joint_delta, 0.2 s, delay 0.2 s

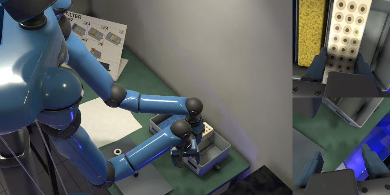R joints -15 13 102 0 -101 -63, 538 -94 161, 24 7 -97, 95 -22 22, 79. L joints -18 30 66 -8 -89 47, 618 67 101, 15 9 -98, 49 -87 0, 55. Torso joints 760. Base. Camera 124 -987 1461, 18 69 -70, 98 -19 5

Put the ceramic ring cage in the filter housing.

R500499501500500500500 L500509396498596513490 B500500500
